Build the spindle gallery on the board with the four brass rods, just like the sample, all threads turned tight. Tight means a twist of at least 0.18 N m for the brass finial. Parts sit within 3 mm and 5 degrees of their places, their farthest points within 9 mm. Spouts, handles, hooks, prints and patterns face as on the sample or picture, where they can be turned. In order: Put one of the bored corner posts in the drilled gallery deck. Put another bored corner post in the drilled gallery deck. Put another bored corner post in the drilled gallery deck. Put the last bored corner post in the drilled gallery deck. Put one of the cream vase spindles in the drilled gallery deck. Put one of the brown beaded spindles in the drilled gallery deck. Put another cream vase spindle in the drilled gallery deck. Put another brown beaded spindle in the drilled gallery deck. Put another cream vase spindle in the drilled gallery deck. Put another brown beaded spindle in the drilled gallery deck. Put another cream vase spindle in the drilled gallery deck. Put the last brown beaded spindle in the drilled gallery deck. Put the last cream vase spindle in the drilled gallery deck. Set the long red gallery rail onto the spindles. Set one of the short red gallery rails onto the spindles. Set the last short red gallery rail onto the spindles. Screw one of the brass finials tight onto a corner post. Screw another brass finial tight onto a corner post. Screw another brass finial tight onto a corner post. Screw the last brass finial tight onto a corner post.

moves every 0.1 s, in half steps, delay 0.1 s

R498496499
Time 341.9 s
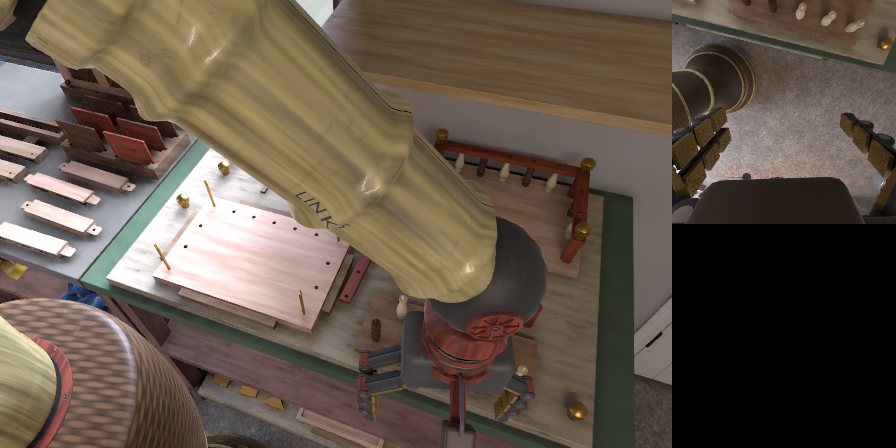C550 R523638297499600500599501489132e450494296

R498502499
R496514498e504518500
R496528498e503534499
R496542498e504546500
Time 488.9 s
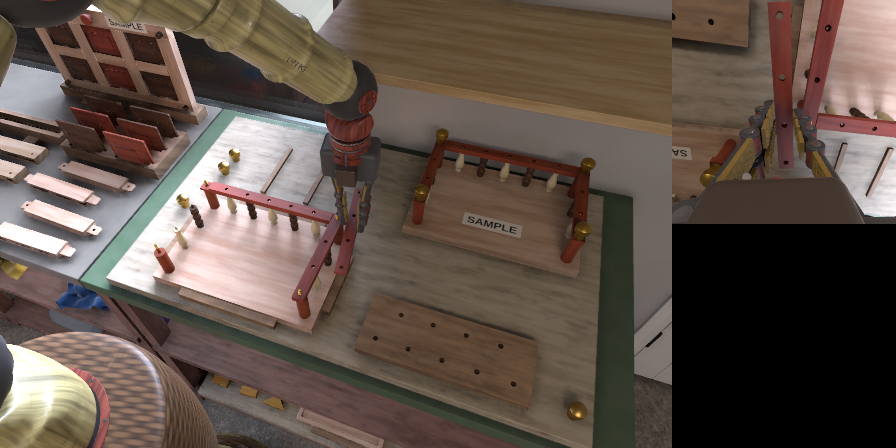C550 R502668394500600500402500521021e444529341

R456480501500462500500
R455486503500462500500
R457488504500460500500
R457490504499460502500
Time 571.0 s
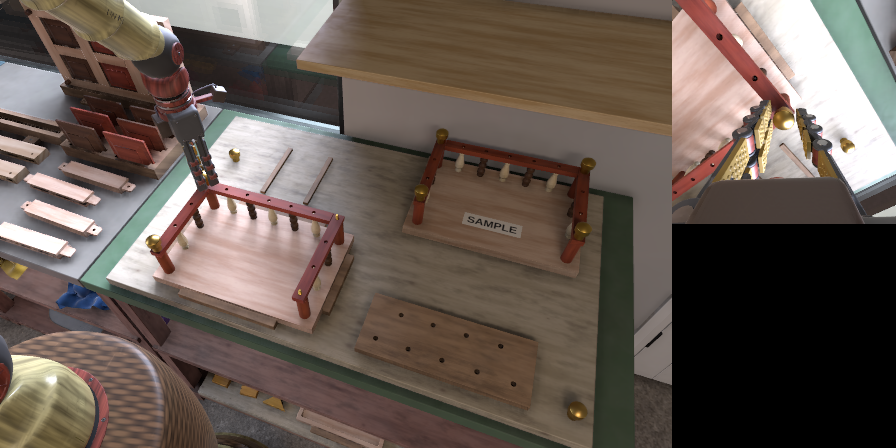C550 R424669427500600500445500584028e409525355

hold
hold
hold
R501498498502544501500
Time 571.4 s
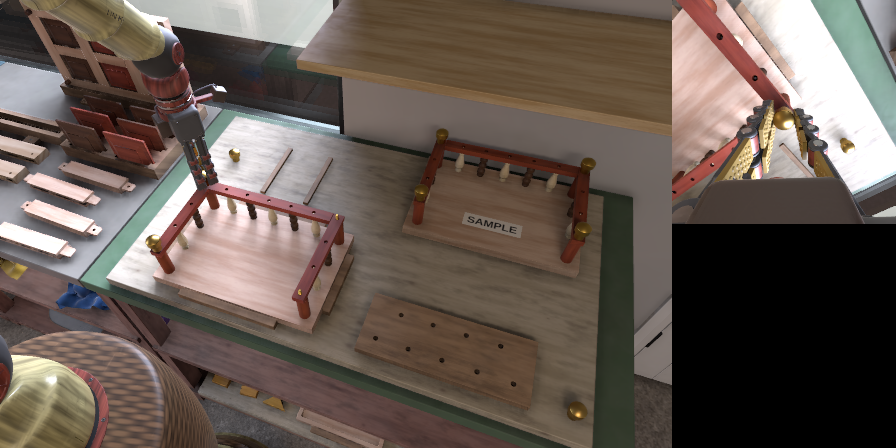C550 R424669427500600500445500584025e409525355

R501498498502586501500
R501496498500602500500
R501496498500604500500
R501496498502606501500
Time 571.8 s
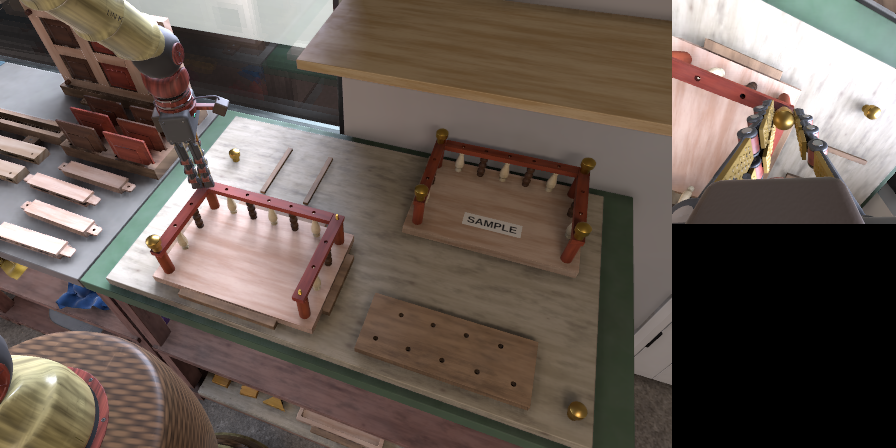C550 R424669427500600500493500600024e409525355

R502496496502606501500
R502496496500604500500
R501496498502604501500
R501496498502606501500
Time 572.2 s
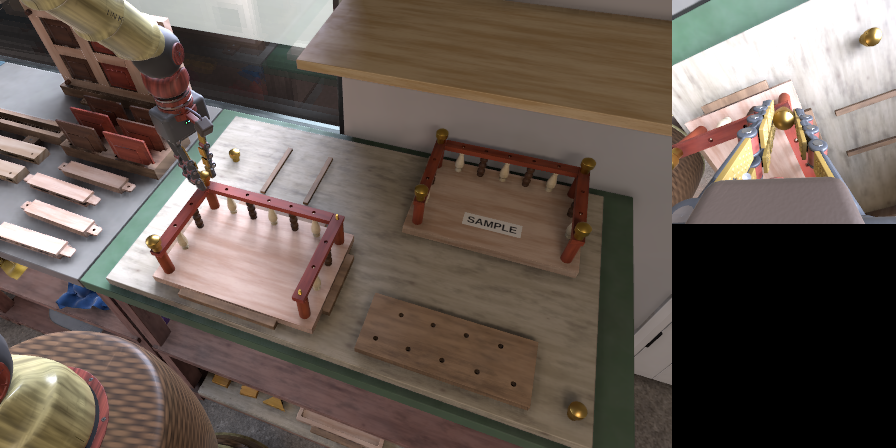C550 R424669427500600500572500569024e409525355

R501496498502606501500
R501496498502604501500
R501496498502604501500
R501496498502606501500
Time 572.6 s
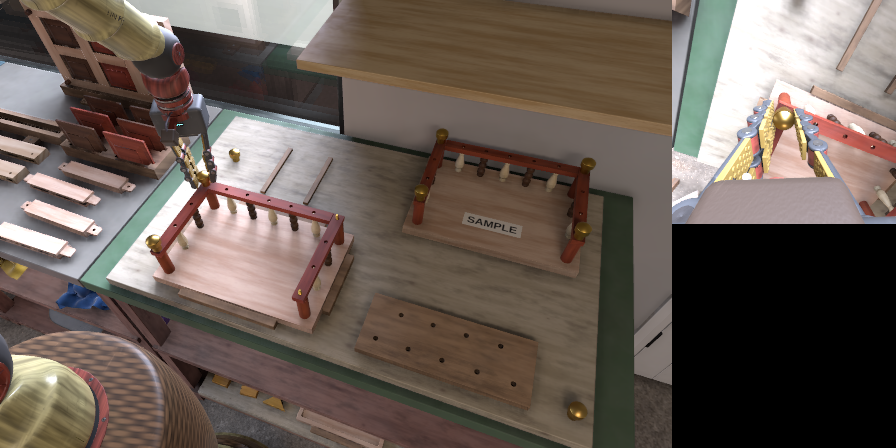C550 R424669427500600500600500498024e409525355

R501496498502606501500
R501496498502604501500
R501496498502604501500
R501496498502606501500
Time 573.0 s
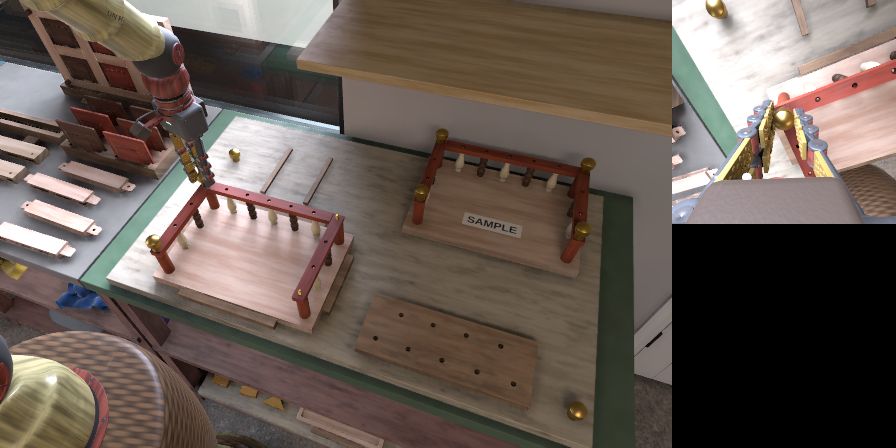C550 R424669427500600500569500428024e409525355

R501496498502606501500
R501496498502604501500
R501496498502604501500
R501496498502604501500
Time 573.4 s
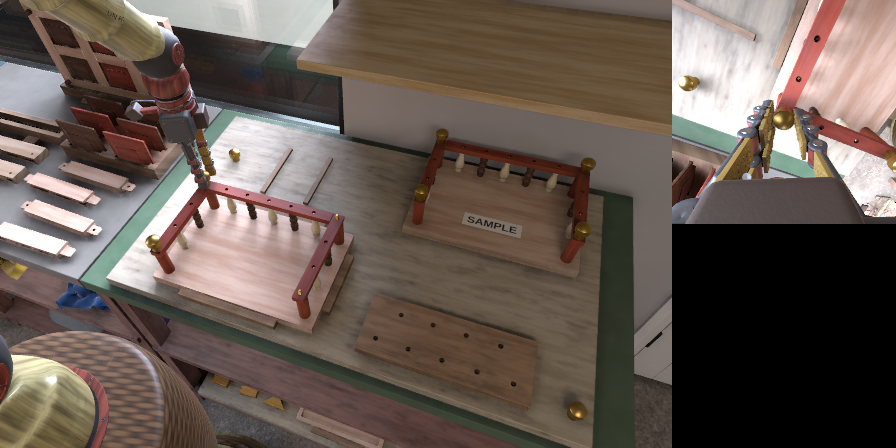C550 R424669427500600499498499400024e409525355

R501496498502606501500
R501496498502606501500
R501496498502598501500
R501496498502562501500
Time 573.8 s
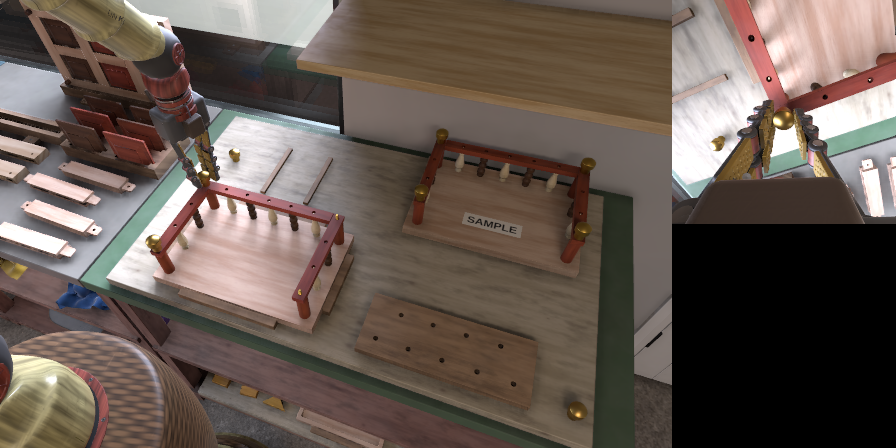C550 R424670427500600499428500430024e409525355

hold
hold
hold
R501496498500530500500
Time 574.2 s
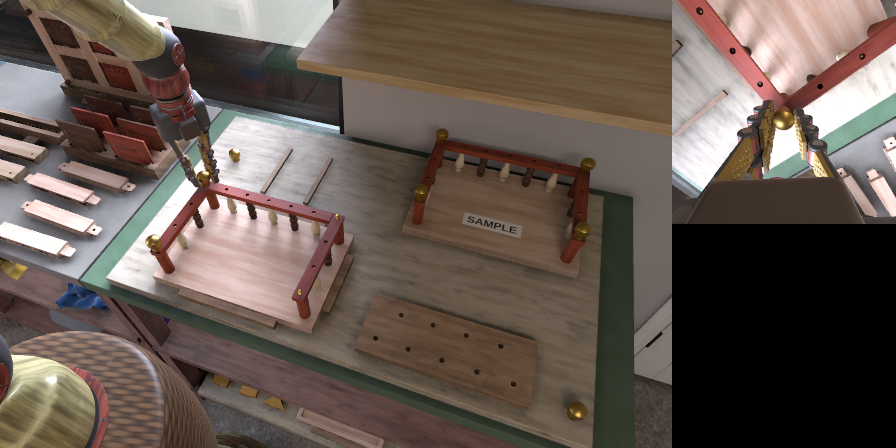C550 R424670427500600499417500444024e409525355

R501496498500558500500
R501496498500570500500
R501496498500566500500
R501496498500542500500
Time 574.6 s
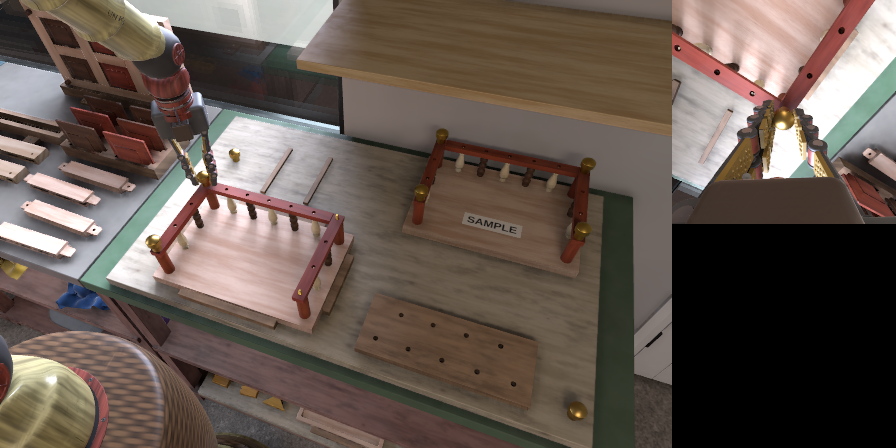C550 R424670427500600499402500481024e409525355

hold
R501496498500506500500
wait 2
R501496498502504501518
hold
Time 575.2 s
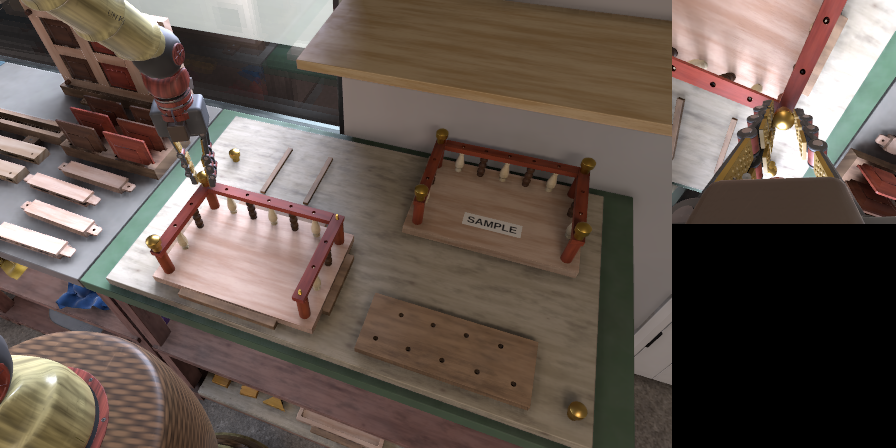C550 R424670427500600499400500492024e409525355

hold
hold
R502496496500502500500
hold
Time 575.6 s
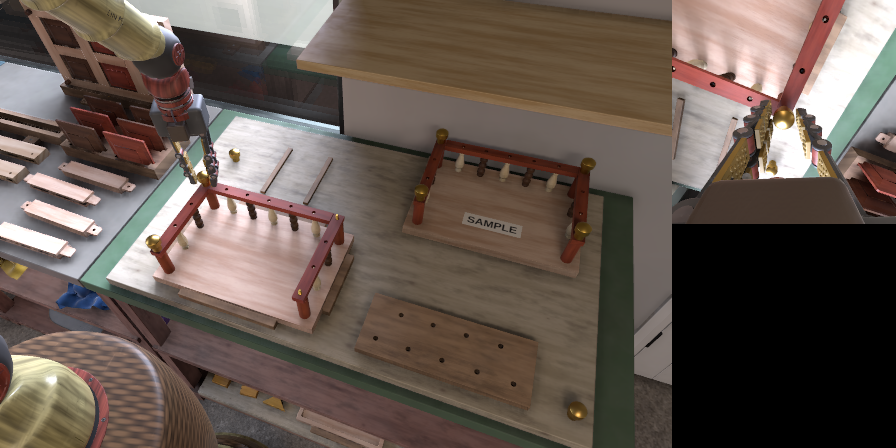C550 R424669427500600500400500493035e409525355

hold
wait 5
R501494498
R501478498
R500460500500498500500
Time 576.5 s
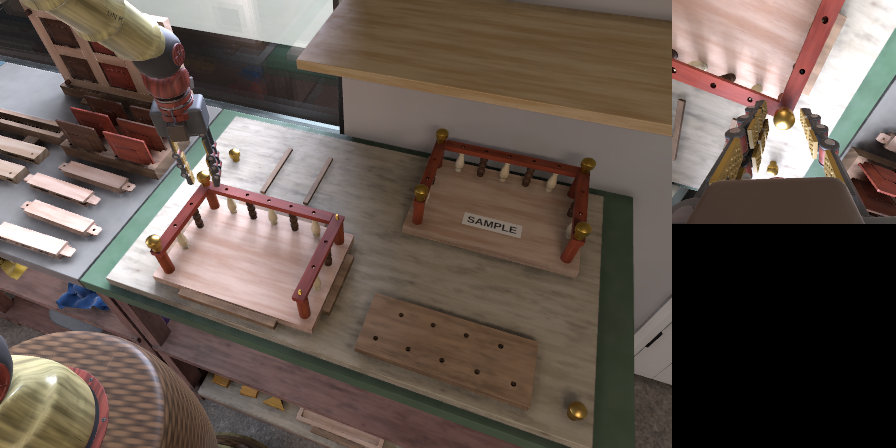C550 R424669427500600500400500494042e409525355

R501452509500494500500
R502458520500486500500
R506482539500478500500
R509510551500470500500
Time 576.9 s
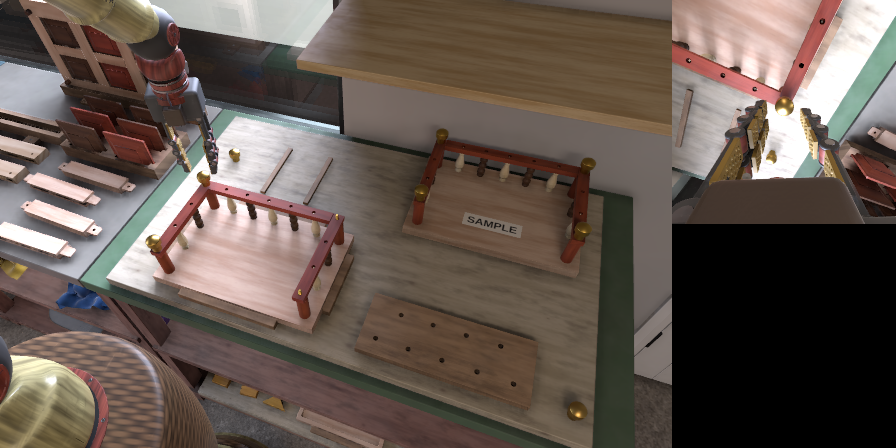C550 R425661429500600500401500488042e408522352

R509528558500466500500
R508532560500464500500
R509534558500464500500
R509534556503466499500
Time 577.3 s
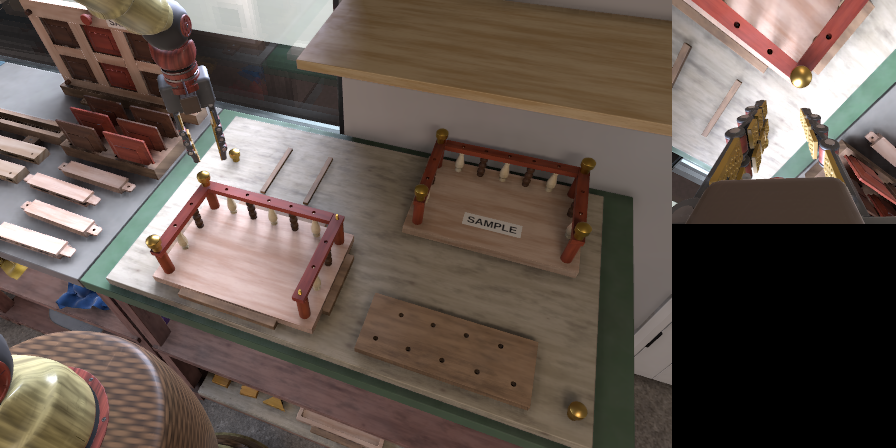C550 R426665440500600499405500468042e410529363

R509532558503466499500
R508532560502464501500
R508534560502464501500
R509534556502466501500
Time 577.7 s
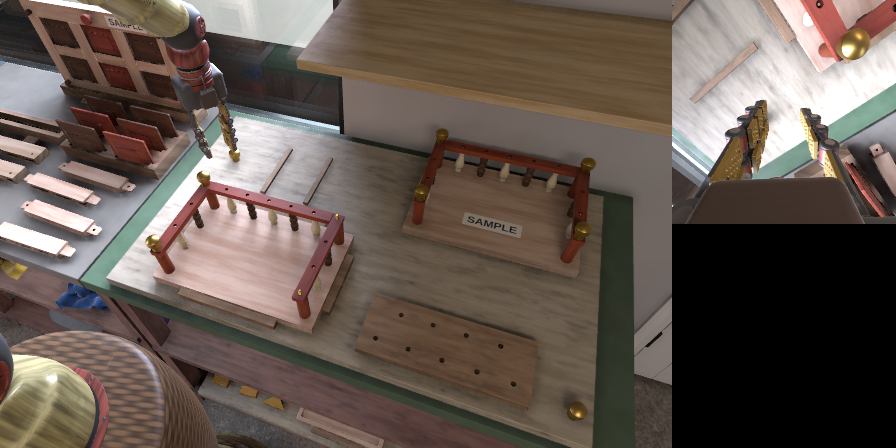C550 R428672453500600499417500444042e412540374

R508530553503468499500
R508526544503472499500
R504518532503480499500
R504508521502488501500
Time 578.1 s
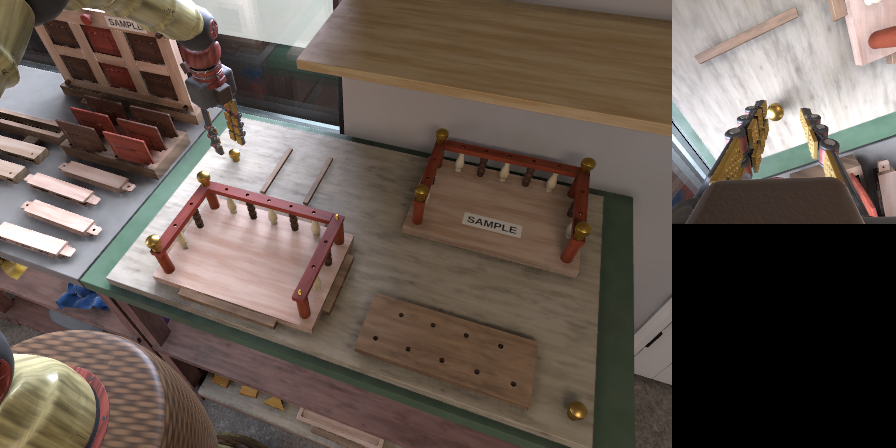C550 R430681467500600499435499424042e413550383

R501502507502494501500
hold
hold
R501496498
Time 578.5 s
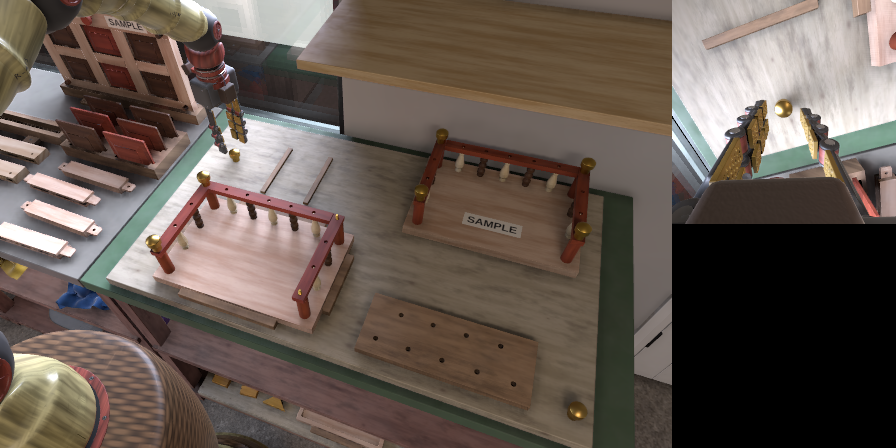C550 R430683470500600500440499420042e414553385

R501498498
R501508498
R502520496
R502532496
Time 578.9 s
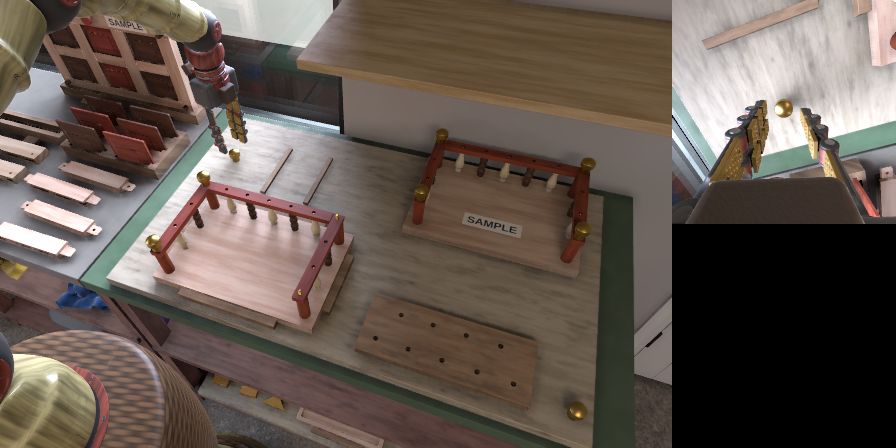C550 R430684470500600500440500420042e414553385

R501536498500500500472
R501530498
R501518498
hold
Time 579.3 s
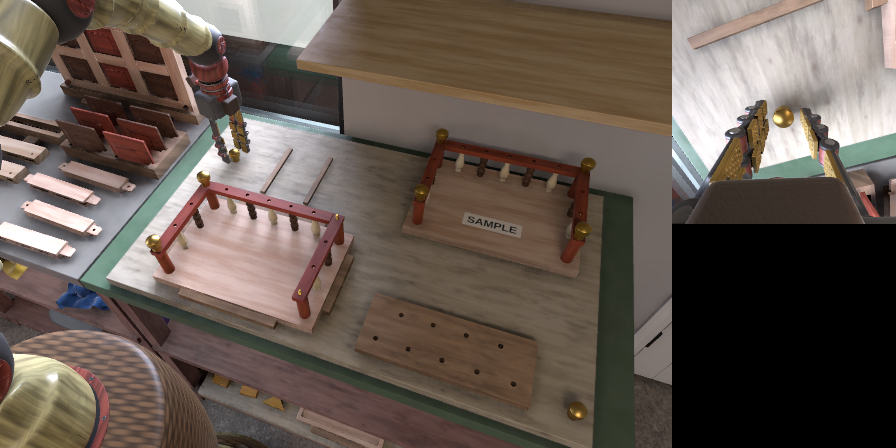C550 R430691470500600499440499420042e414558388

hold
hold
hold
hold
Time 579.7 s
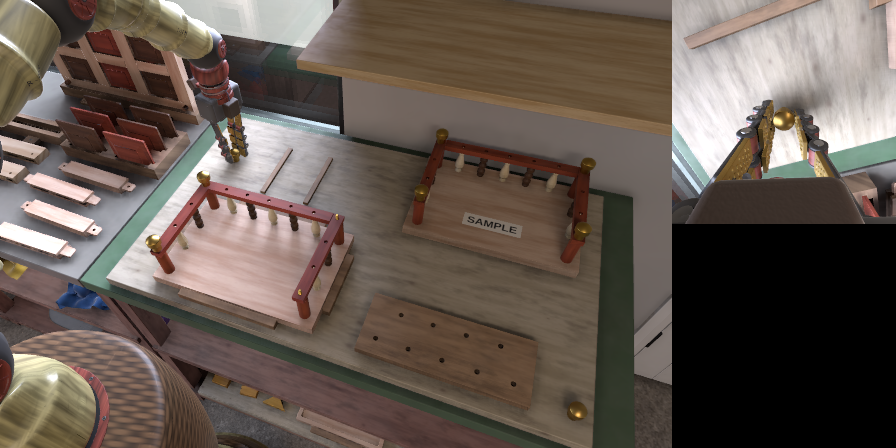C550 R430692470500600500440500420025e414558388

hold
R501494498
R502490496500498500500
R509484489500492500500
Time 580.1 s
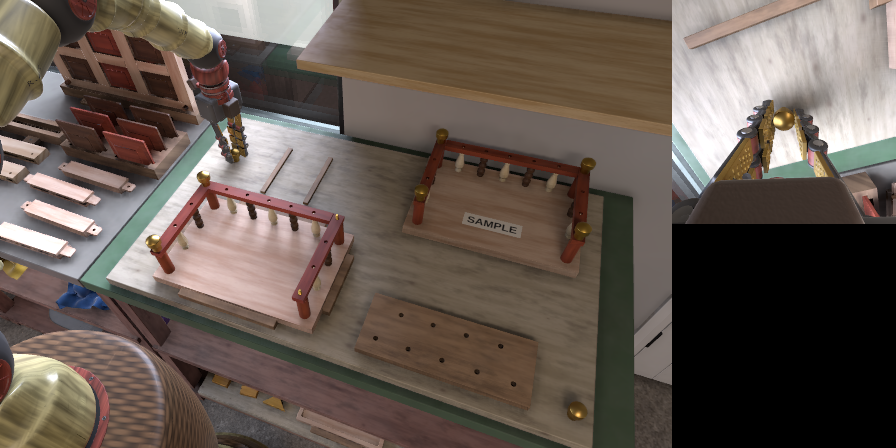C550 R430692470500600500440500420024e414558388

R517478479500484500500
R526474468500474500500
R535470458499468497500
R541472454499464497500
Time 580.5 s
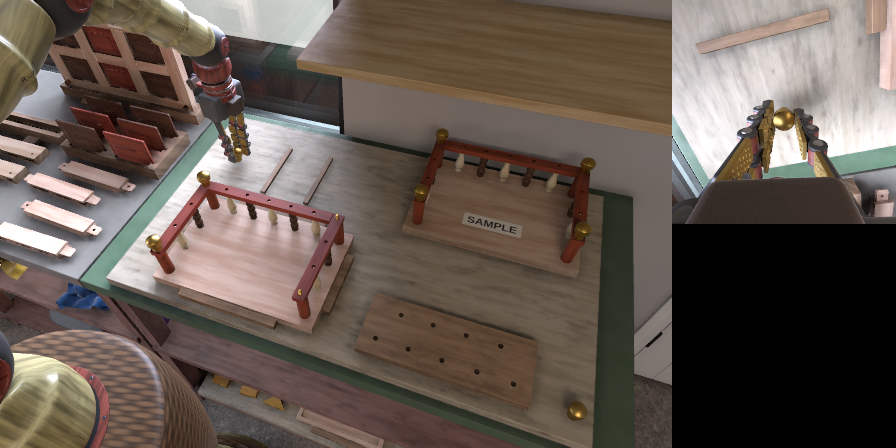C550 R434689466500600500450500414024e416554385

R541474454498462499500
R541476454498462499500
R541476454499462497500
R539478453499462497500
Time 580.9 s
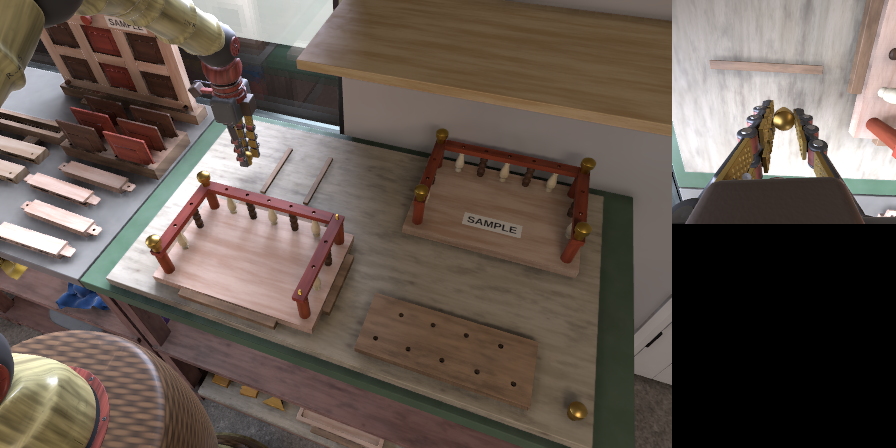C550 R442684457501600500476500403024e419547378

R539478453499462497500
R539478453499462497500
R541476454499462497500
R539478453499462497500
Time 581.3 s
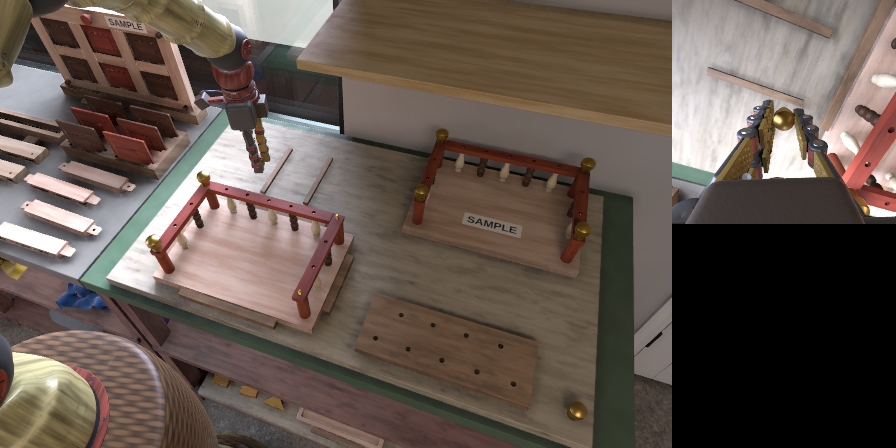C550 R451680447503600500504500400024e423541371

R539478453499462497500
R539478453500462496500
R538478455500462496500
R536480454500462496500
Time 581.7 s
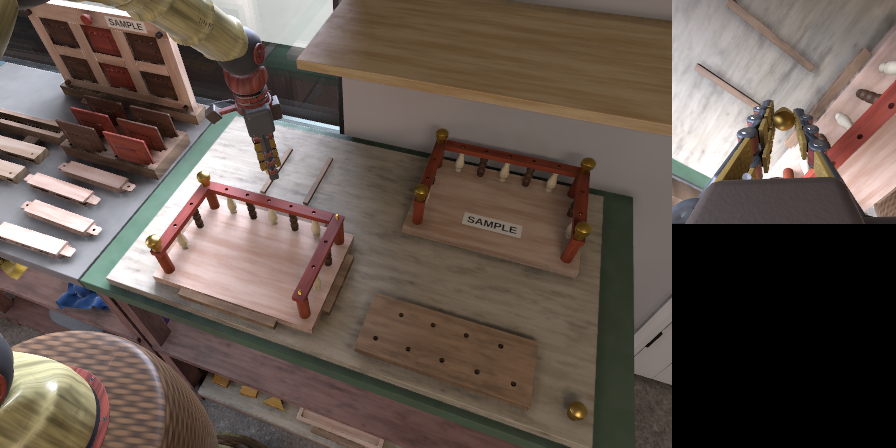C550 R460676437504600501533500405024e426536364

R537480452499462497500
R539478453501462498500
R539478453501464498500
R539478453502464496500
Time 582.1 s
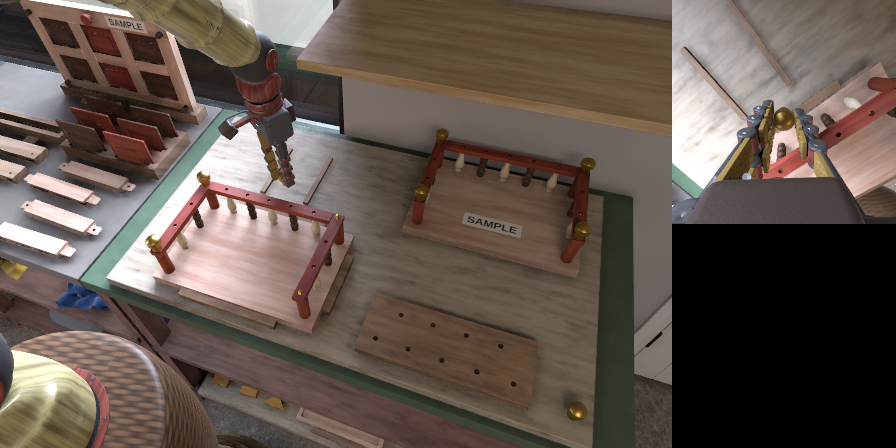C550 R468672427506600503558500419024e428531357

R538480455501462498500
R538480455498462499500
R540480456497462501500
R541480458497462501500
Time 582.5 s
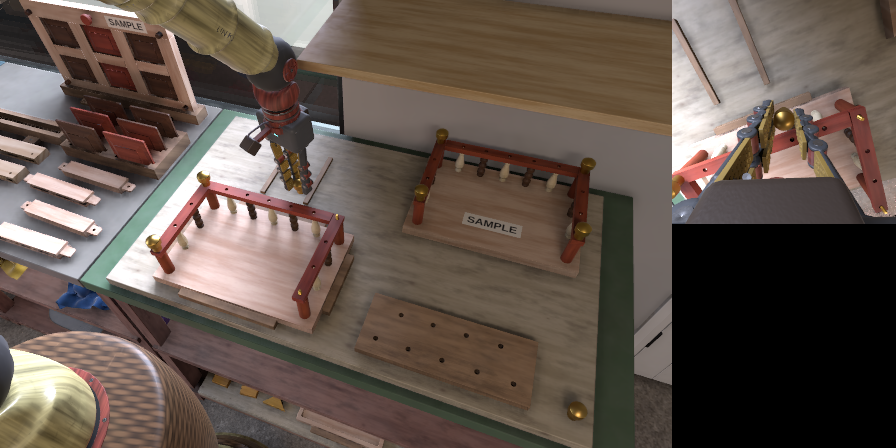C550 R477668418505600506578500438024e431527349

R543480459495462502500
R541480458493462501500
R540480460493462501500
R539482462496464500500
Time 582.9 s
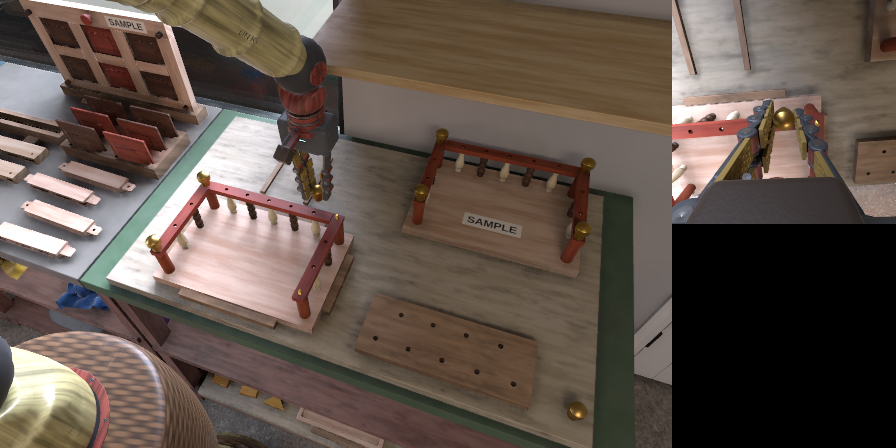C550 R486665409501600504593500463024e436526345

R536482465496468500500
R524486473496478500500
R514490482496486500500
R506494492
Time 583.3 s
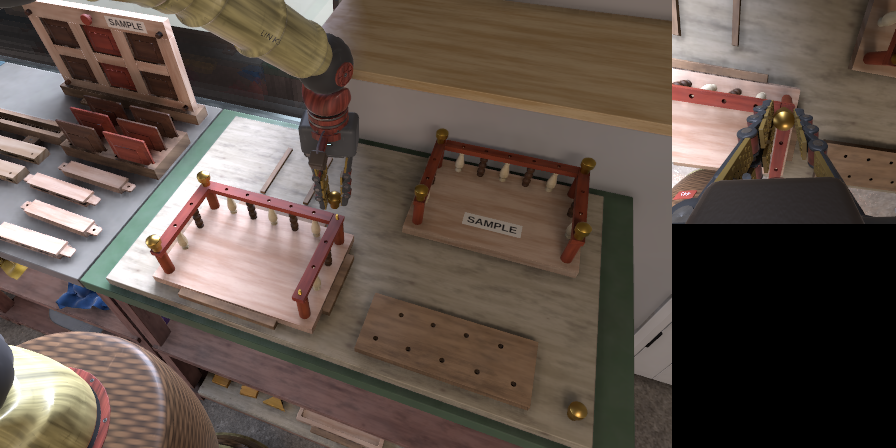C550 R494662402500600501599500485024e439525342

hold
hold
hold
hold
R496496498
